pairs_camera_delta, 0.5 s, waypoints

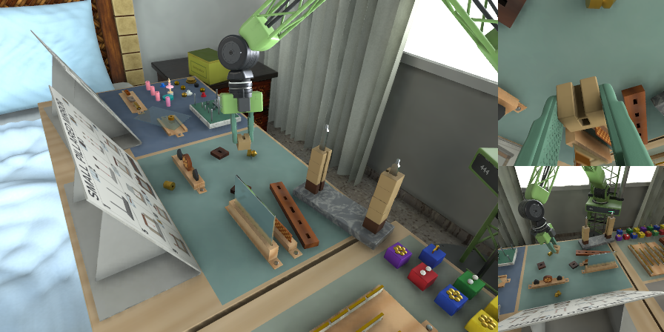R -17 -68 928, 4 95 30, 97 -10 20, 34. Base. Camera 585, 4 -81 -59

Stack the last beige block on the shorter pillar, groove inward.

position x=+36 y=-17 z=-34 rotation rx=+10.8 ry=+24.5 rz=+17.6 grip=-34 | base forward=+0 left=+0 turn_left=+0.0
